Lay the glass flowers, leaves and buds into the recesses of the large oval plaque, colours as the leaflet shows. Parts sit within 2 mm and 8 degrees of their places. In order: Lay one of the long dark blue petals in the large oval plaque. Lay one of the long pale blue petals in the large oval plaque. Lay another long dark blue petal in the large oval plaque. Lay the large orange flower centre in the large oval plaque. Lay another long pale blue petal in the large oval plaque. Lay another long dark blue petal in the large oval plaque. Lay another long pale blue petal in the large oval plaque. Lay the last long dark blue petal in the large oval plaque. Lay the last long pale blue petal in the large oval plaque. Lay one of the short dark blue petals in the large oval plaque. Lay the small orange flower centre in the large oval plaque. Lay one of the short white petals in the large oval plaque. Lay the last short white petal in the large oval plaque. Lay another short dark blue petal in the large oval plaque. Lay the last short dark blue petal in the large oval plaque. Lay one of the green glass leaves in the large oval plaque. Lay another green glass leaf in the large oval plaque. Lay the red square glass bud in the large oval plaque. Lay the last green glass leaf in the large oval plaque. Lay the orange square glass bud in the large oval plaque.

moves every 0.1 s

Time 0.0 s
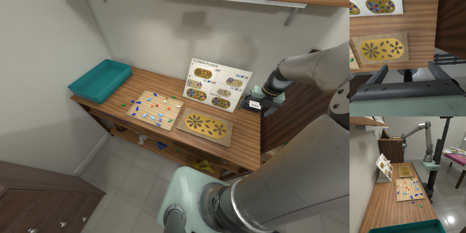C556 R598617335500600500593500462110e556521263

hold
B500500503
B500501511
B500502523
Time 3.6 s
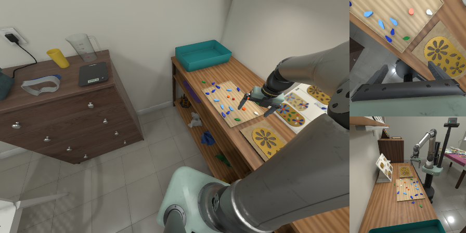C556 R598617335500600500593500462110e556521263

hold
hold
hold
hold
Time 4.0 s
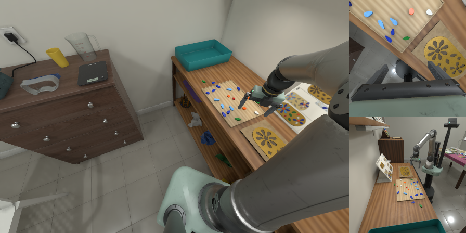C556 R598616335500600500593500462110e556521263

R499507504500501500460
R497514511500502500460
R494519524500504500460
R491520535500505500460
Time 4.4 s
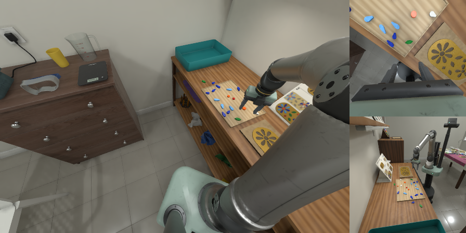C556 R596623342500600500591500458043e557523269

R489520545500507500471
R487518550500508500500
R486518552500509500500
R486517553501509500500
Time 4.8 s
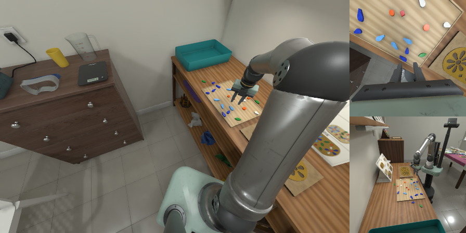C556 R590631364500600499585500447029e559531288

R486516554501509500500
R486516554500509500500
R486517553501508500500
R487518553501508500500
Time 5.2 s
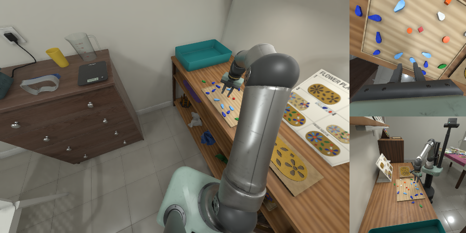C556 R584638388500600499577500436029e558545306

R487519553501509499500
R487521552501509499500
R488522546501507500500
R491524539501506500500
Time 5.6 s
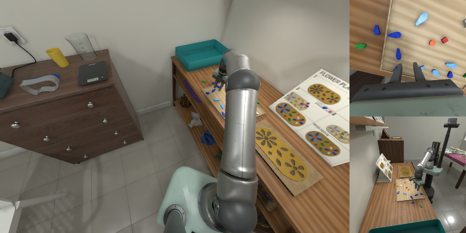C556 R578648410500600499569499427029e557566323

R494523527500505500500
R497520515
R499513507501501500500
R500506502
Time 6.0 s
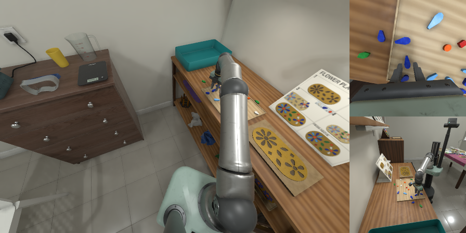C556 R577655416500600500566500425029e558579329

R500502500
hold
hold
hold
R500505500
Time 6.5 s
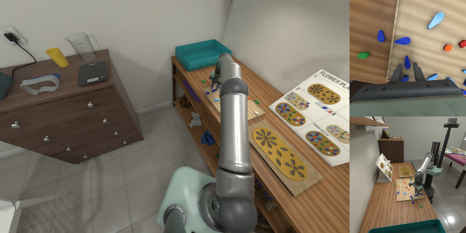C556 R577655416500600500566500425029e558579329

R500509500500500500496
R500507500
R500502500500500500496
hold
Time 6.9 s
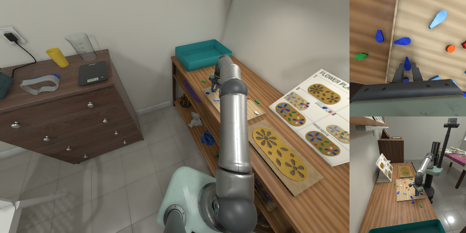C556 R577658416500600500566500425021e558580329

R500500500500500500496
hold
R500500500500500500496
hold
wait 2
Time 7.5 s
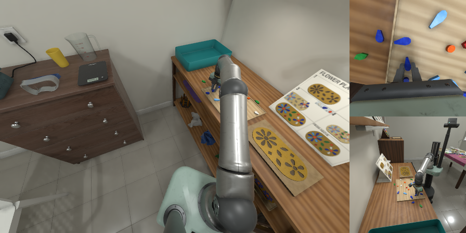C556 R577658416500600500566500425018e558580329

R500494500
R501488499
R504484492
R509484482
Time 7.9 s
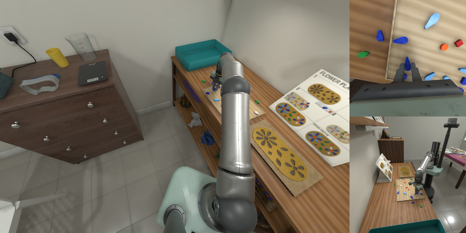C556 R578653413500600500566500425018e558576328

R515484467
R521487455500499500500
R524489448
R525491445499499500500
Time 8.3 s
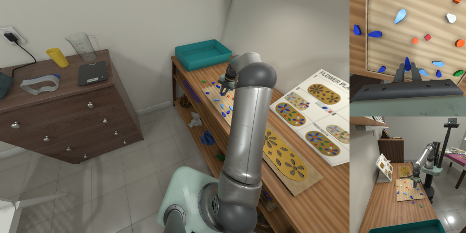C556 R588647393500600501567500426018e559556316

R526493443499499500500
R526495443499499500500
R526497444499499500500
R526498444
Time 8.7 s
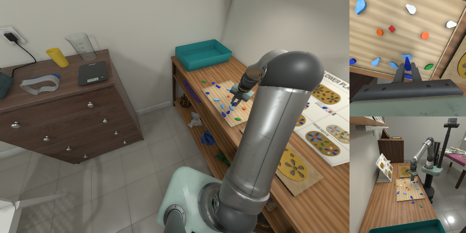C556 R599645368500600500568500427018e563541301

R526498444499499500500
R526499444
R527500443500499500500
R527501443500498500500
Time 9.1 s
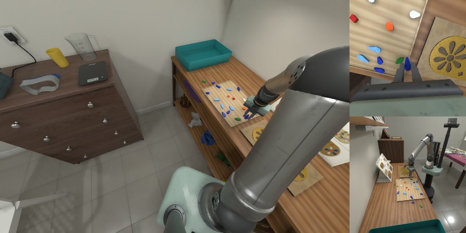C556 R611645342500600501569500428018e566532287

R526503444
R525505445
R525507447499499500500
R523509452
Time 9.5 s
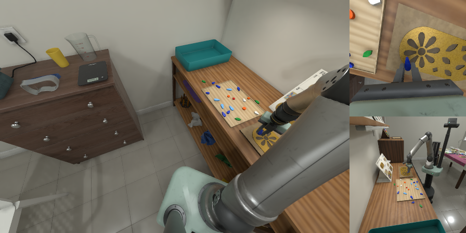C556 R622648318500600500571500429018e570528276

R517513464
R510514476
R505512489500500500500
R502508497
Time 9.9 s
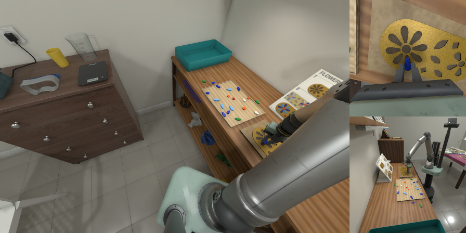C556 R626653310500600500571500429018e575529275

R500504500
R500502500
hold
hold
hold
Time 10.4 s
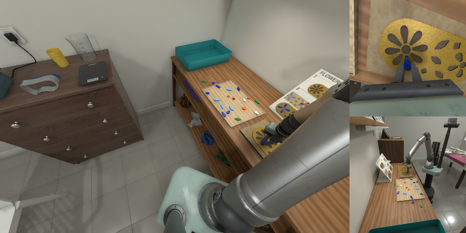C556 R626654310500600500571500429018e575529275

R500503501
R500506501500499500500
R500506500
R500505499
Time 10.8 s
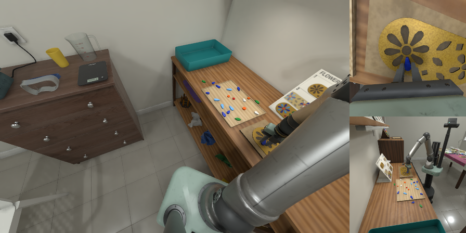C556 R626656310500600500571500430018e576530276

R500503500
hold
hold
R500501500500500500510
R500501500500500500506
